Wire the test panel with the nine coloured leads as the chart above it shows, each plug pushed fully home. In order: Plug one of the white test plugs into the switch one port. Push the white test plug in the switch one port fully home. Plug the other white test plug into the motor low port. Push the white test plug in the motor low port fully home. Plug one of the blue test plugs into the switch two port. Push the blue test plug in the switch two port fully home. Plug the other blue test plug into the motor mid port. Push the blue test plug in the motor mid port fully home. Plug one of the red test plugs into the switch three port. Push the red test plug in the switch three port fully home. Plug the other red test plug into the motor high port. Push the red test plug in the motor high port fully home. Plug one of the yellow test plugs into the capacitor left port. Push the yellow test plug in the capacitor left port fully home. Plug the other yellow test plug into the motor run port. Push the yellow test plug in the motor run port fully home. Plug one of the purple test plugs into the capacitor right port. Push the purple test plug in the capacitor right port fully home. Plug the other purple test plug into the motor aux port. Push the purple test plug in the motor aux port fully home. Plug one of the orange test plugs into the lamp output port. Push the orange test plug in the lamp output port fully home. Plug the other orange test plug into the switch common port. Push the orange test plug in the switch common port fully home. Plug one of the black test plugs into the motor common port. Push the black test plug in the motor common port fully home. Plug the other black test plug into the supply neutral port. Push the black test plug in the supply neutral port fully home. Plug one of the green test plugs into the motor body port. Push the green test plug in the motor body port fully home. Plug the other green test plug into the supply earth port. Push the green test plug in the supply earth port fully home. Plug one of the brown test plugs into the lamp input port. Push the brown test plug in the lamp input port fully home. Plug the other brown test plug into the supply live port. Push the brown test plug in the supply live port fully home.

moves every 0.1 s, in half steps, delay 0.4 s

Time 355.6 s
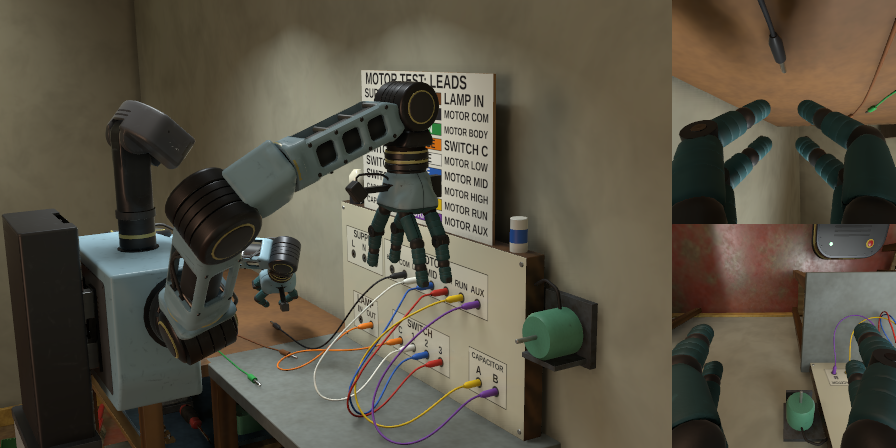C512 R524578545500600500454500589112t519434631i519566631m481566631r481434631e461552511 L460653764480564574403500474021t518519631i519481631m481481631r481519631e394612729

L498500499
hold
hold
hold
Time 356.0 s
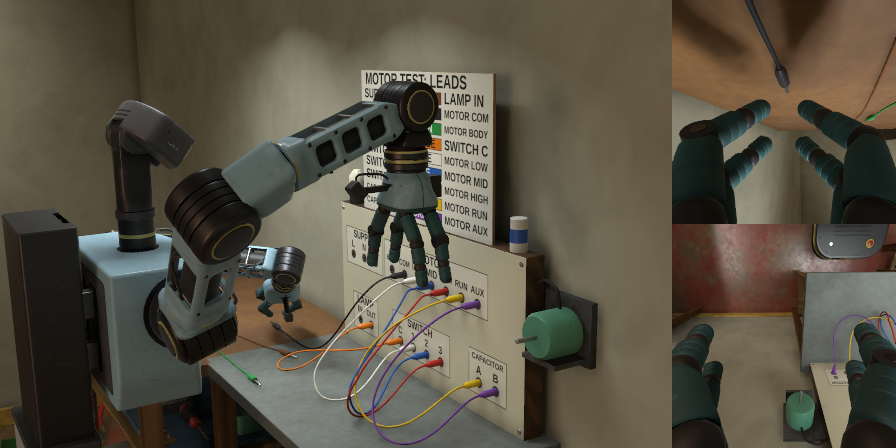C512 R524578545500600500454500589112t519434631i519566631m481566631r481434631e461552511 L461657761480564574403500475021t518519631i519481631m481481631r481519631e396614729

hold
L497500500
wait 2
L498508506
L498518513500502500500
L497534520
L498542526
L496542525500502500500
L497536518t500497500i500503500m500503500r500497500
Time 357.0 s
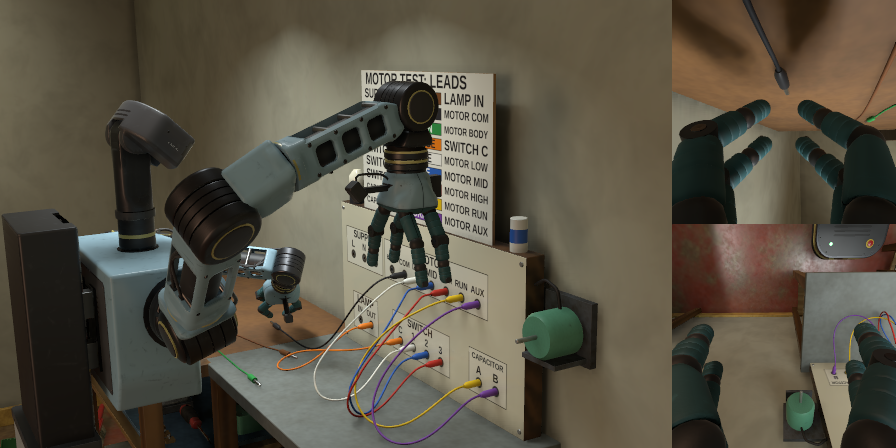C512 R524578545500600500454500589112t519434631i519566631m481566631r481434631e461552511 L461658762480564574403500475021t518519631i519481631m481481631r481519631e396614729

L496526509t500497499i500504499m500505499r500495499
L496518505t500497500i500503500m500503500r500497500
L496510502t500498500i500504499m500504499r500496499
Lt500494498i500509497m500509497r500492497
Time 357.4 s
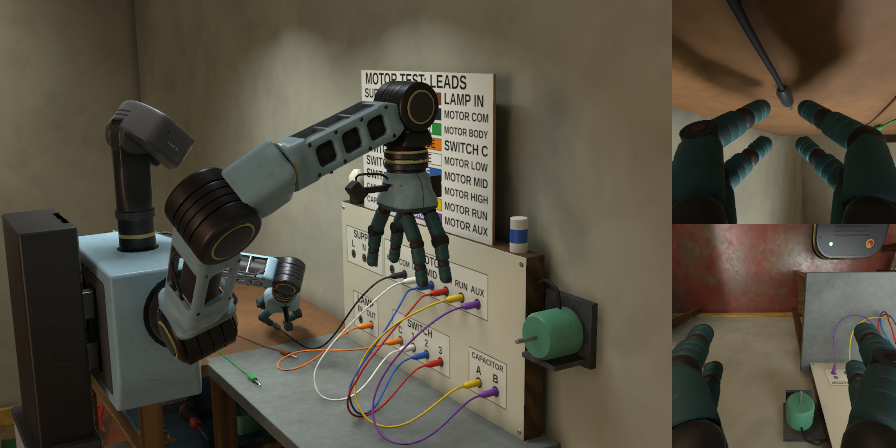C512 R524578545500600500454500589112t519434631i519566631m481566631r481434631e461552511 L461664766481564574403499475021t518519631i519481631m481481631r481519631e396615728

Lt500491497i500513495m500513495r500487495
Li500513496
Lm500507497
Lt500493498i500511497m500506498r500494498
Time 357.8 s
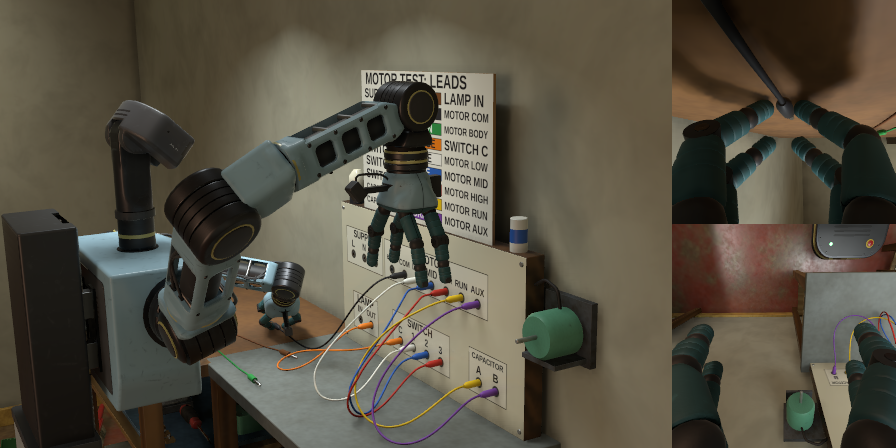C512 R523578545500600500454500589112t519434631i519566631m481566631r481434631e461552511 L461667767481564575403500476015t518515631i519484630m481486630r481514630e396616728

L497498500i500511496
L497492500
L497482500
L497470500i500510497m500505498r500495498
L498462499t500497499i500505499m500501500r500499500
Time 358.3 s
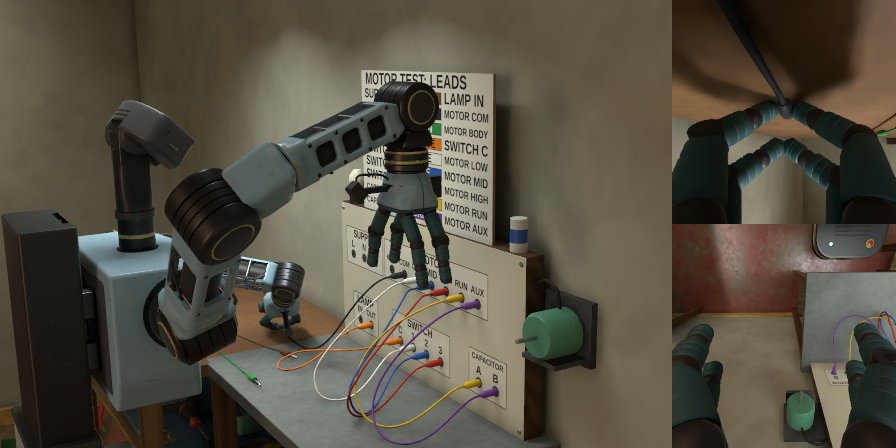C512 R524578545500600500454500589112t519434631i519566631m481566631r481434631e461552511 L461667767481564575403500476008t518512630i519488629m481494628r481506627e396616728

L498458499i500504499m500499501r500501501
L500462500
L500470500
L498480499
